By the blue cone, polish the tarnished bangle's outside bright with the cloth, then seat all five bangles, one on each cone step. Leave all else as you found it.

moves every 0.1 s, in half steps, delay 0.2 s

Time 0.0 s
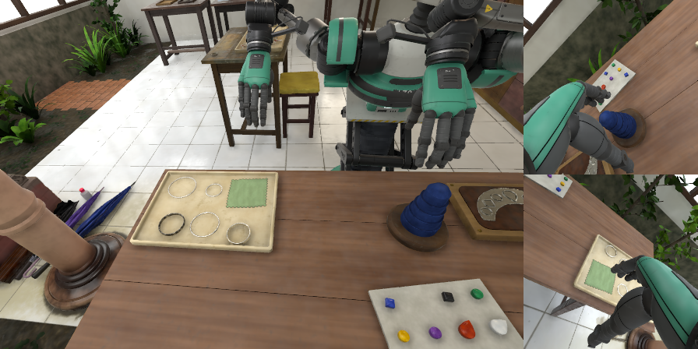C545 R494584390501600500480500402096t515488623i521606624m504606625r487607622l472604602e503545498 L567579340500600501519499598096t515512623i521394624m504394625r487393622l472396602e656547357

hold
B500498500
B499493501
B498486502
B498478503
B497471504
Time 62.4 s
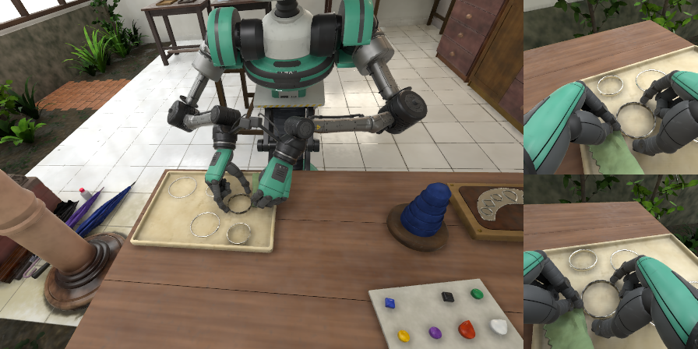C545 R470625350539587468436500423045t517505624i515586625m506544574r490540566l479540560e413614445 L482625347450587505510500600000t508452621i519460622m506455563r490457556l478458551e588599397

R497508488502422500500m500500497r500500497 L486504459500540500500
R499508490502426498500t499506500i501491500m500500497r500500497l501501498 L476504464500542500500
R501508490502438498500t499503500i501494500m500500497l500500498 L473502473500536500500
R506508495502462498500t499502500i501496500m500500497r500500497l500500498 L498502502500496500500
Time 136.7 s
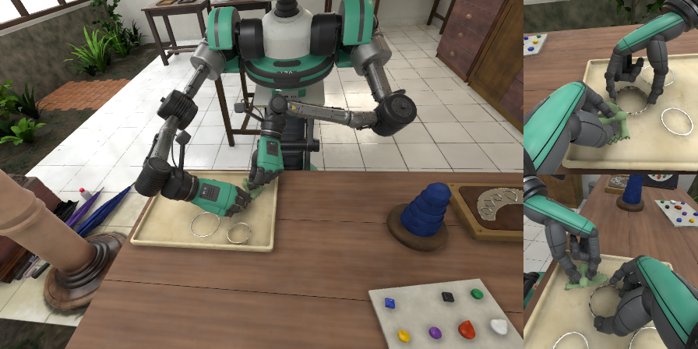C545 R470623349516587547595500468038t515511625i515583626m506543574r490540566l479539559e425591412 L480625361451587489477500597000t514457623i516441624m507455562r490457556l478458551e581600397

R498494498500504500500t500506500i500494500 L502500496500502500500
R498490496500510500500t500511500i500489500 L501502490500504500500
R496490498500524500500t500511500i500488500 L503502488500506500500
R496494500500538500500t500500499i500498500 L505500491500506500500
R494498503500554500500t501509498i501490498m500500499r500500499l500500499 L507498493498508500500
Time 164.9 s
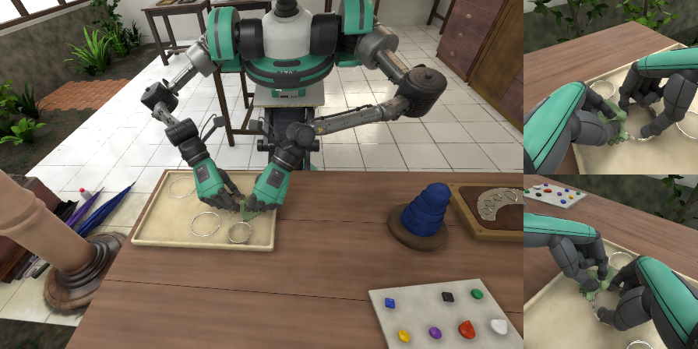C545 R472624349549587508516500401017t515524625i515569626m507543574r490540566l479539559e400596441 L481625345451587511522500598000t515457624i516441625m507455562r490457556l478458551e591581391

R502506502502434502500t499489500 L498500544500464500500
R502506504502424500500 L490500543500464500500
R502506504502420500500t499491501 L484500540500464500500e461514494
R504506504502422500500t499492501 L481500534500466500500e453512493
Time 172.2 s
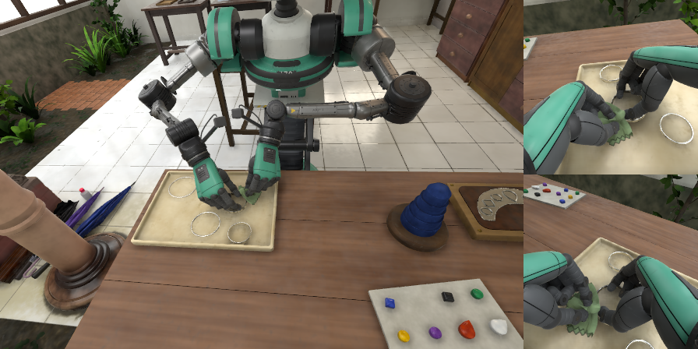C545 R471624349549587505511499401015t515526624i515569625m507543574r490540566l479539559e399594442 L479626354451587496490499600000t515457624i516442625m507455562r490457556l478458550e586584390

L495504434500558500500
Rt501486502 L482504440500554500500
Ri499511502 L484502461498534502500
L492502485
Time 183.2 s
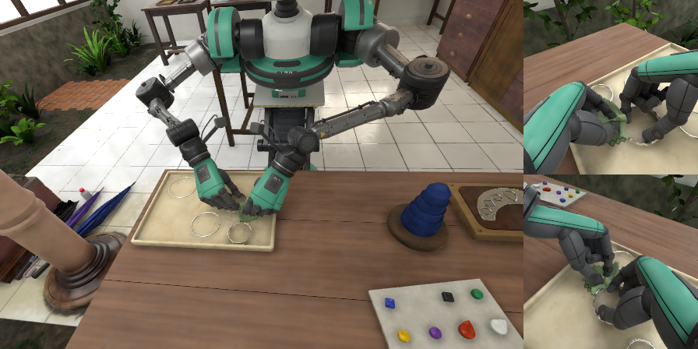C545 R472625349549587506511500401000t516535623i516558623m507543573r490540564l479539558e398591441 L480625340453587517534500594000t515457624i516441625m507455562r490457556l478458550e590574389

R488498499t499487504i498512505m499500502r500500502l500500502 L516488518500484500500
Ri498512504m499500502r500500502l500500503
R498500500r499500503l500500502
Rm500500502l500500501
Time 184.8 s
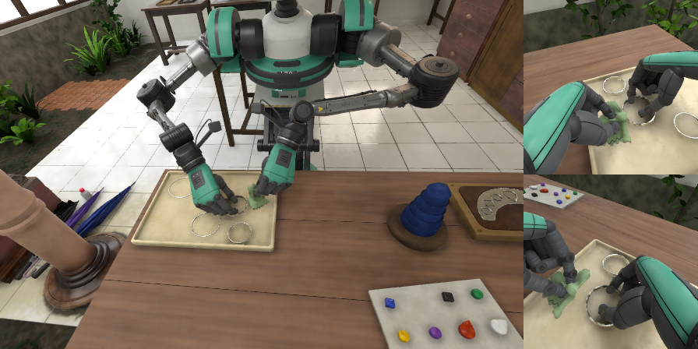C545 R470625343550586507514500401010t515529624i515564625m506543574r490540566l478539559e401592437 L486618351451587502505501600000t515457623i516441625m507455562r490457556l478458550e595574391

R496472500500504502500 L493492527501496490500
R491460507500508504500 L490494523499496490500
R475454515499512508500 L490494521501496488500
R447462530500520518500 L488500517500498484500
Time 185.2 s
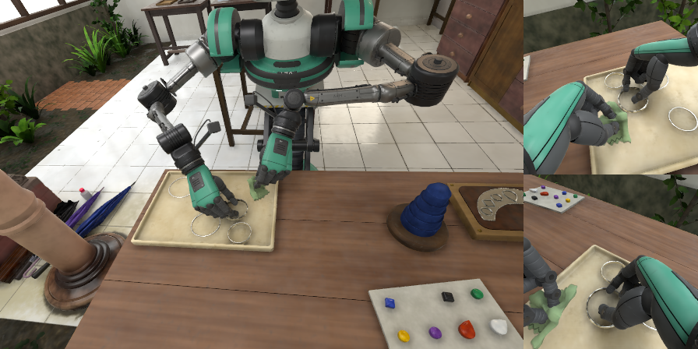C545 R470621342549587507513500401010t515529624i515564625m506543574r490540566l478539559e401591436 L485617357456590500500500600000t515457623i516441625m507455562r490457556l478458550e591572389

R420474544501526528500 L485504512500498480500
R407480552501528534500 L483506508500496480500
R409480551501528534500 L482506506500496482500
R422484544503524530500 L486506503501496486500
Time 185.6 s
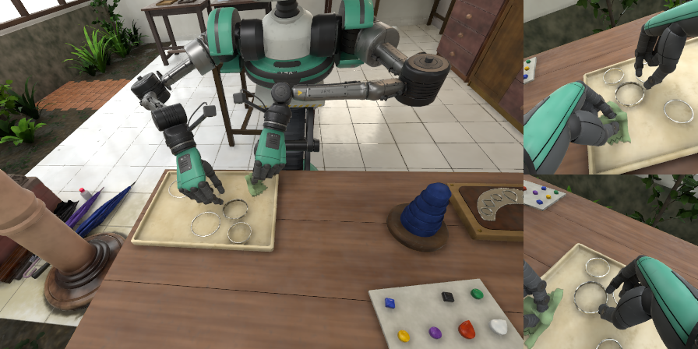C545 R457614348536593500498501400010t515529624i515564625m506543574r490540566l478539559e393583445 L483617360467594499498500600000t515457623i516441625m507455562r490457556l478458550e582570387

R441490532502518522500 L492504501499498490500
R469496515501508512500 Le490490499
R490498505
hold
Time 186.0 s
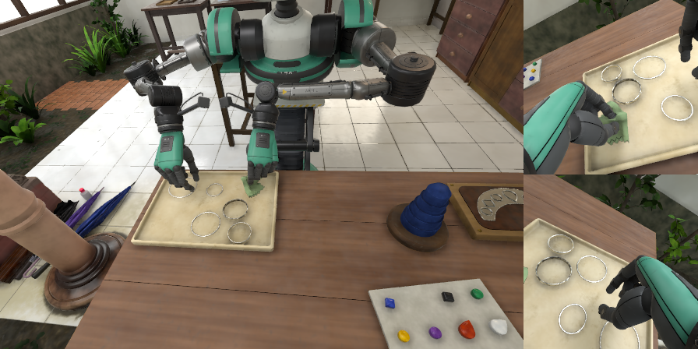C545 R442612356518598496482500402010t515529624i515564625m506543574r490540566l478539559e389578452 L480618360476597499496500600000t515457623i516441625m507455562r490457556l478458550e577569386

hold
hold
hold
L500508500
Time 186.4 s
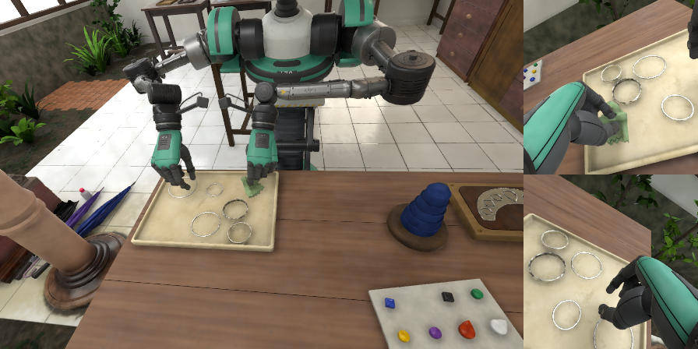C545 R441612356517598497482500402010t515529624i515564625m506543574r490540566l478539559e389578452 L481618360476597499496500600000t515457623i516441625m507455562r490457556l478458550e577568386

L500516498
L500524498
L500524498
L500522500
L500516500
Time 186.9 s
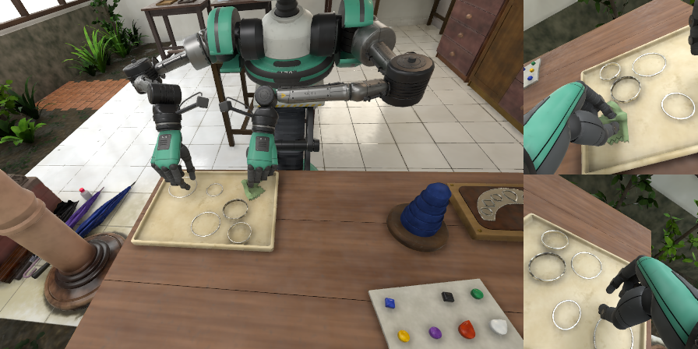C545 R441612356517598497482500402010t515529624i515564625m506543574r490540566l478539559e389578452 L481622360476597499496500600000t515457623i516441625m507455562r490457556l478458550e577571386

hold
hold
hold
Lt501493497i500507497m500500501l500500501
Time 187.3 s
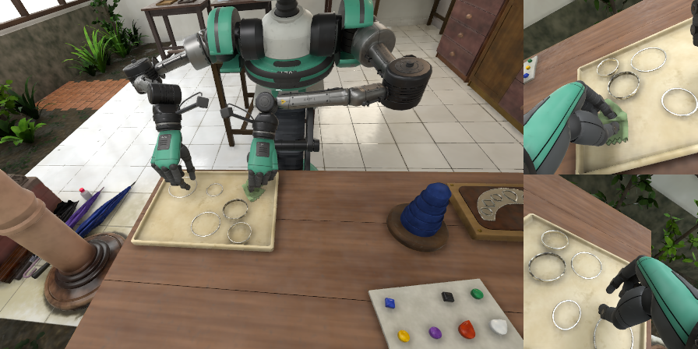C545 R441612356517598497482500402010t515529624i515564625m506543574r490540566l478539559e390578452 L480625360476597499496500600000t515457623i516441625m507455563r490457556l478458551e577572386

Lt501506500i500497499m500500504r500500503l501502502
Lt500521501i499486500m500500506r500504506l501503505
L500500502t500525501i499482501m500501506r501504507l501502508
Lt500520501r500501506
Lm499500505
Lm499500505r500500502
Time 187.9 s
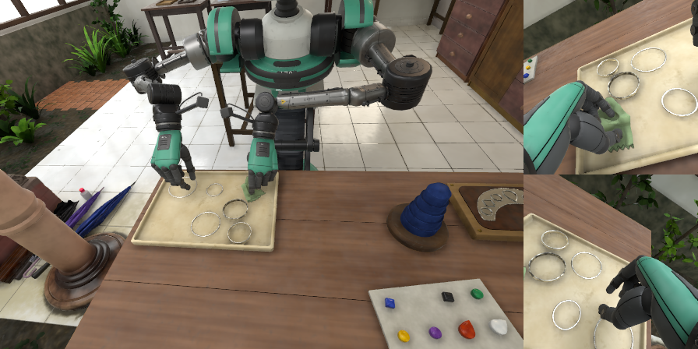C545 R441612356517598497482500402010t515529624i515564625m506543574r490540566l478539559e390578452 L480625360476597499496500600021t515477624i515426625m507456569r490461563l479461557e577572386

Lm500500504r500500501
Lr500500501
hold
hold
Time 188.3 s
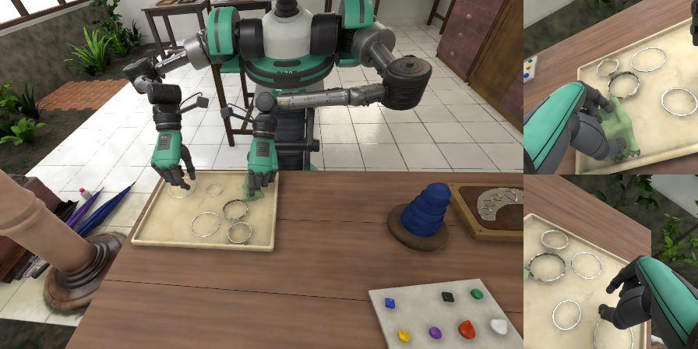C545 R441612356517598497482500402010t515529624i515564625m506543574r490540566l478539559e390578452 L480625360476597499496500600028t515483624i515423625m506456574r490460566l479461559e577572386

hold
Lt500500499
L500498500
hold
L500496500
L500496500t500500501
L500496500
hold
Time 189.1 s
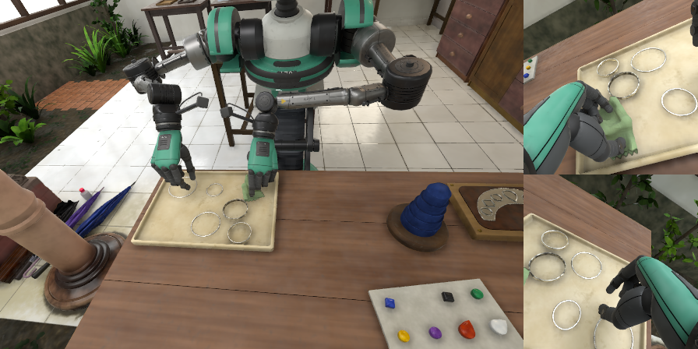C545 R441612356517598497482500402010t515529624i515564625m506543574r490540566l478539559e389578452 L480625360476597499496500600029t515483624i515423625m506456574r490460566l479461559e577572386

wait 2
Rt500499500i500503500
Rt499491502i499513502
Rt499476502i499527502
Rt500467500i500533499
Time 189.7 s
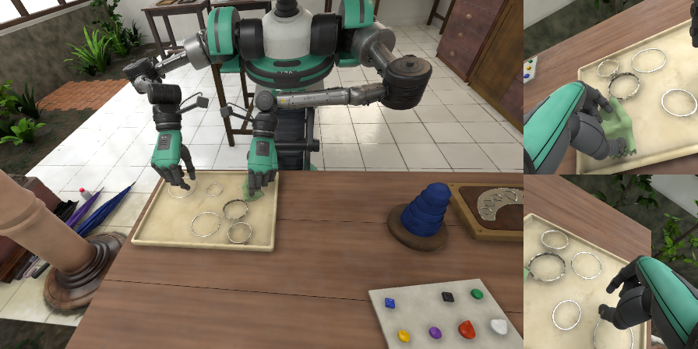C545 R441612356517598497482500402014t515527625i515568626m506543574r490540566l478539559e389578452 L480624360476597499496500600029t515483625i515423625m506456574r490460566l479461559e577571386

Rt501469497i501527496
hold
hold
Rt500497499
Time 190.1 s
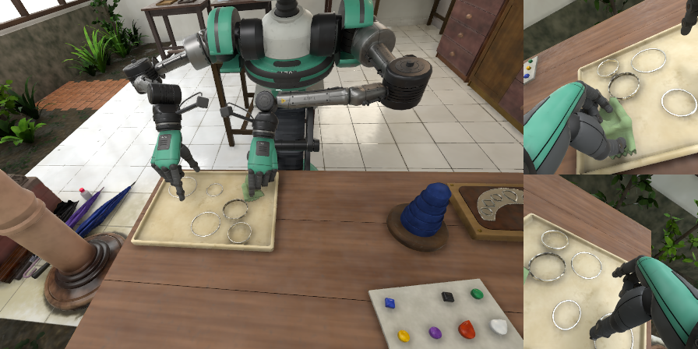C545 R441612356517598497482500402070t515490624i515605624m506543574r490540566l478539559e389578452 L480624360476597499496500600029t515483625i515423625m506456574r490460566l479461559e577571386

hold
R500500502500502500500t500505501i500495501 L500496500
R500500502500506502500t500511501i500489501 L500494500
R498500504502510502500t500514501i500488501 L500488500
R501500506502516502500t500512497i500488495 L502482502
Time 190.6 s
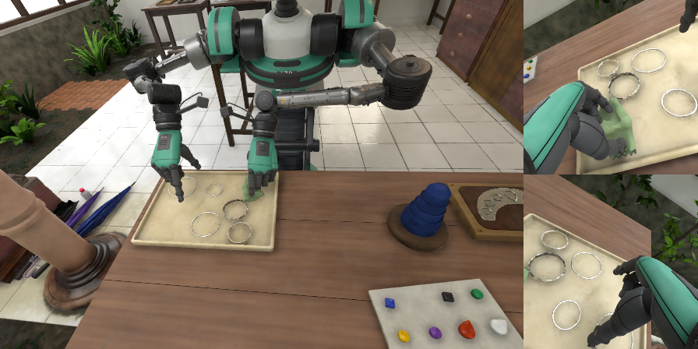C545 R441612356517599497480500402063t515494624i515599625m506543574r490540566l478539559e390578452 L480624360476597499496500600029t515483625i515423625m506456574r490460566l479461559e577571386

R499500508502522502500t500511491i500487487 L502476502
R499502510502526504500t500513483i500487483 L500470500e500482498
R497502512502532504500i501490488e505502485 L500466498e502478498
R497502514504536504500t500510491i501490495e508504479 L504462498
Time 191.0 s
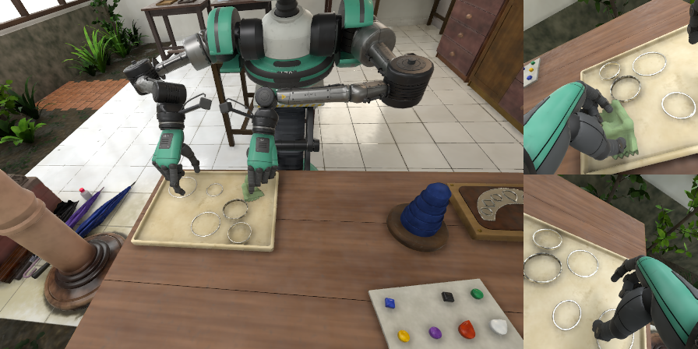C545 R441612357515599496469501405039t516509619i516582616m506543574r490540566l478539559e390579450 L481620360476597499496500600029t515483625i515423625m506456574r490460566l479461559e577569386

R497502514505540506500t501510497i501490499e510508475 L509458493502502502500
R497504514505542506500t501510499i501488500 L513456489502502504500
R497502514505542506500t501509500i500495500 L516454482501504506500
R498502516505542506500t501506500i501495500 L520454480501504506500
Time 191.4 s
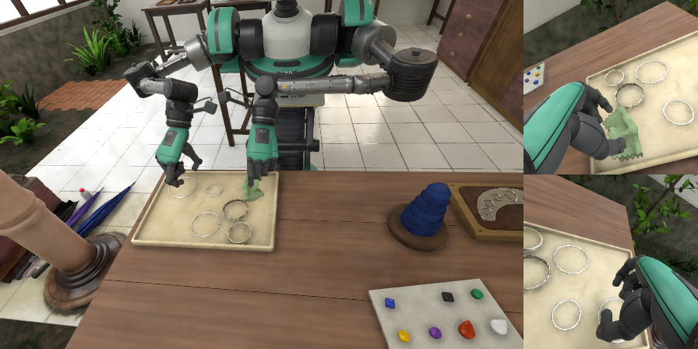C545 R440613360511599495445502417019t516522607i517569608m506543574r490540566l478539559e392580446 L482612359475597499497500600029t515483625i515423625m506456574r490460566l479461559e579565386

R496504517505542506500t501504500 L524454475501506506500
R496506517507542505500t500496499i501497499 L527452473501506508500
R497506514507540505500t500503497i501491496m500500498r500500498l501500498e521508466 L529452471501506508500
R497508514505538506500t500502500i499500500m500500501r500500501l501500500e515490468 L529452471501506508500
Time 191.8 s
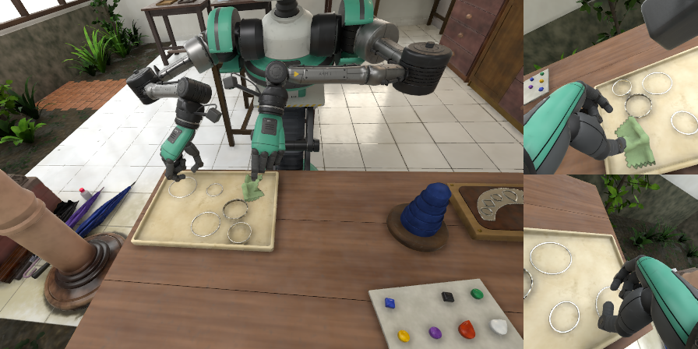C545 R439614364506600496422502437008t518530607i518563608m506543574r490540566l478539559e396583439 L486602354471596501500499600029t515483625i515423625m506456574r490460566l479461559e586563387

R497512512505534506500i499502501m500500501r500500501l500500501e505472473 L529452471501506508500
R497516512504530504500t500501500i500501501m500500501r500500501l500500501e502460478 L529452471503506508500
R497518510502524504500t500501500i500501500e500460484 L527452471503506508500
R497518508502520502500e501470488 L525454473501506508500
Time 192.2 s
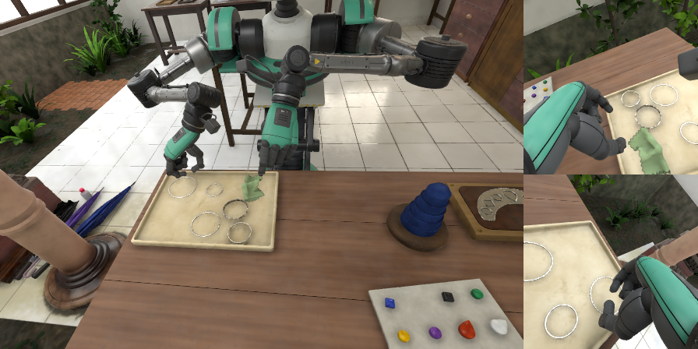C545 R438616366502600498408501460006t518531606i518561607m506543574r490540566l479539559e398579434 L492592348465594503505498600029t515483625i515423625m506456574r490460566l479461559e593561389

R497518508502514502500e501482492 L524462477501506508500
R499518506502508502500e500492496 L518468482501504506500
R498514504500506500500e500494498 L515474486500502504500
R498510502500504500500e500494498 L509482491500502504500
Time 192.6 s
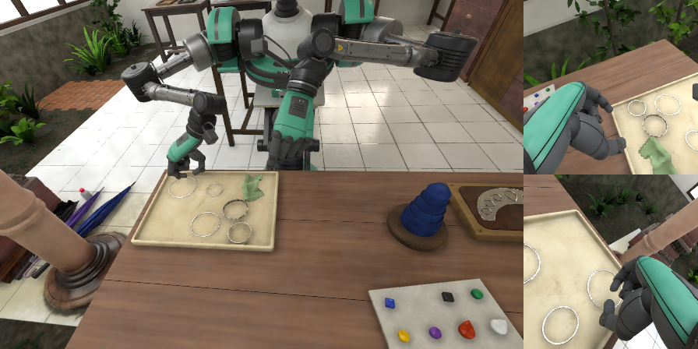C545 R437620368500600500404500473005t517532606i518562607m506543574r490540566l479539559e398574432 L497583343460591506509498600029t515483625i515423625m506456574r490460566l479461559e598559391

R498504502e500492498 L505490493
L502496498
hold
hold
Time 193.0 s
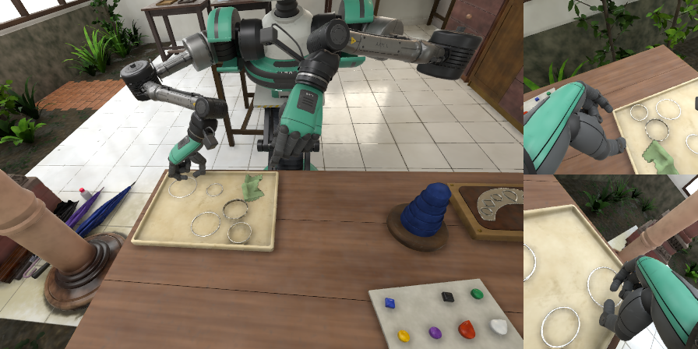C545 R437622369500600500403500475005t517532606i518562607m506543574r490540566l479539559e398573431 L498580341458591506510498599029t515483625i515423625m506456574r490460566l479461559e599559392

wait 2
Lt500503500i500496501m500500504r500500501
Lt500512501i502486502m499497521r500502512l501502505
Lt500521500i504479500m498475542r498488541l501500525
Lt500524499i505480499m498452543r497454553l497477545
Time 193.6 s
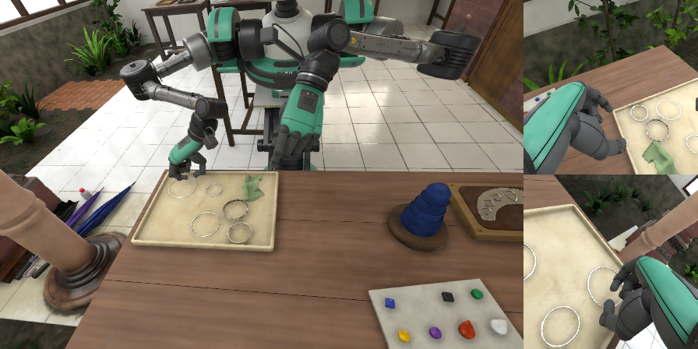C545 R437622369500600500403500475005t517532606i518562607m506543574r490540566l479539559e398573431 L498580341458591506510498599035t515487625i515417627m506457582r490461570l479461561e599559392

Lt500517497i504486497m499444526r497436539l490443539
Li502492498m500468509r499448513l493442517
Lt500503499i501496499m500482500r501478499l496462497
Lr501491498l500483493
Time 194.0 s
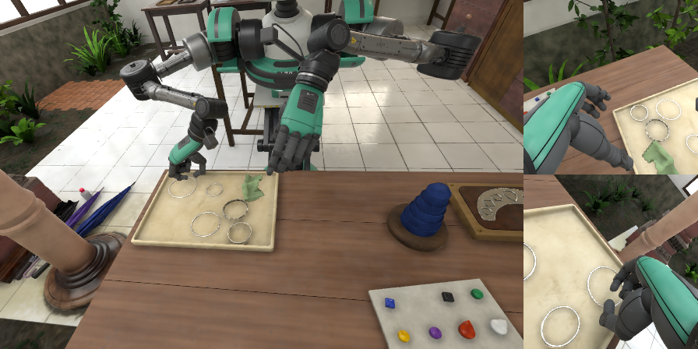C545 R437622369500600500403500475005t517532606i518562607m506543574r490540566l479539559e398573431 L498580341458591506510498599096t515511623i520396624m504401626r487402624l472413609e599559392

hold
Lm500498500
hold
hold
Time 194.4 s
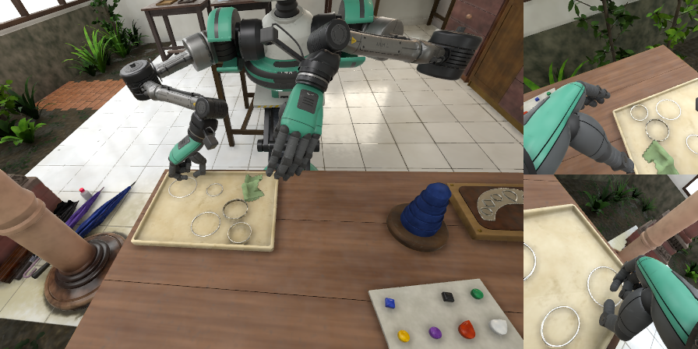C545 R437622369500600500403500475005t517532606i518562607m506543574r490540566l479539559e398573431 L498580341458591506510498599096t515512623i521394624m504394625r488393622l472396602e599559392

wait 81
R504506502500504500500
R506514503500506500500e505498493
R508522503500508500500e505496491
R506522503500506500500e505496491
R506524501500504500500e503500494
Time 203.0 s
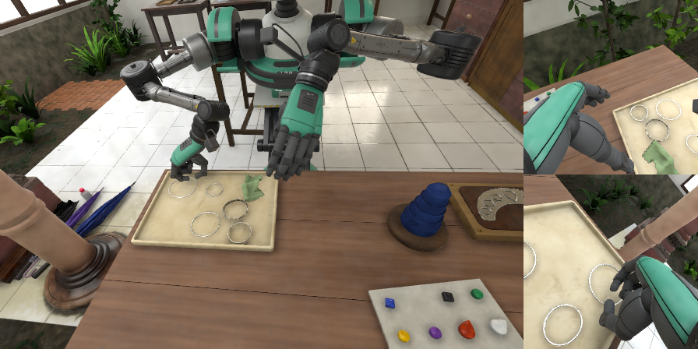C545 R438625369500600500402500478005t517532606i518562607m506543574r490540566l479539559e399573430 L498580341458591506510498599096t515512623i521394624m504394625r488393622l472396602e599559392

R502518500e502496496
R500514500e500492498
R500510502e500492498
R500504500
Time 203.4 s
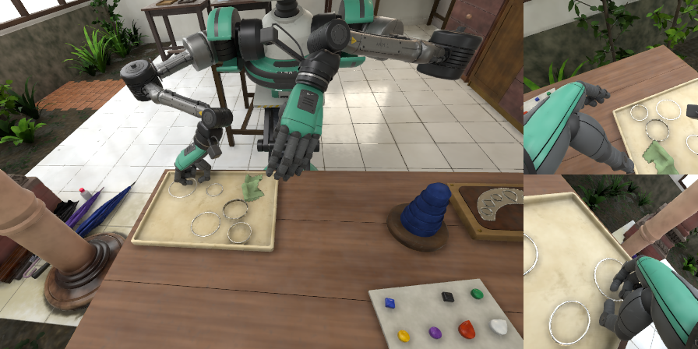C545 R439629369500600500402500480005t517532606i518562607m506543574r490540566l479539559e399572429 L498580341458591506510498599096t515512623i521394624m504394625r488393622l472396602e599559392

hold
hold
hold
hold
hold
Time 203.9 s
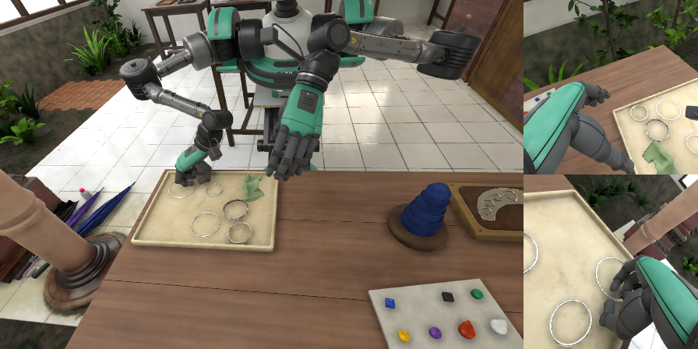C545 R439630369500600500402500480005t517532606i518562607m506543574r490540566l479539559e399572429 L498580341458591506510498599096t515512623i521394624m504394625r488393622l472396602e599559392

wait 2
R500502502
R500506502
R500510500
R500512500
R500498500
Ri499501501
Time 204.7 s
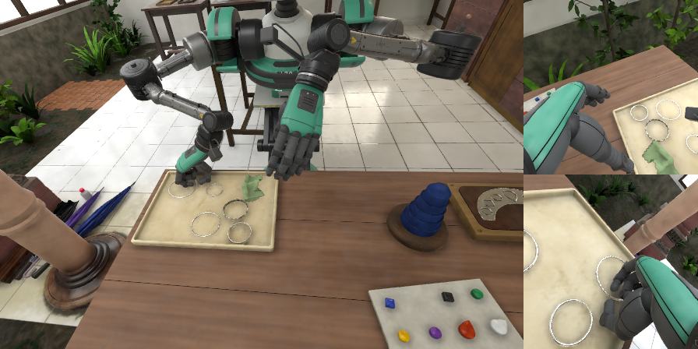C545 R439631369500600499402500480005t517532606i518562607m506543574r490540566l479539559e399572429 L498580341458591506510498599096t515512623i521394624m504394625r488393622l472396602e599559392

Rt500499501
Ri500500501
hold
hold
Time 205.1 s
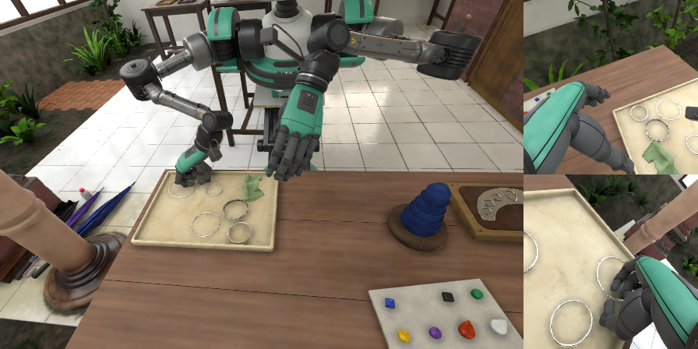C545 R439630369500600500402500480006t517532606i518562608m506543574r490540566l479539559e399572429 L498580341458591506510498599096t515512623i521394624m504394625r488393622l472396602e599559392

hold
Rt500504500i500496500
Rt500505500i500495500
R500502500i500495500
Ri501495500
Rt500501500i501495500
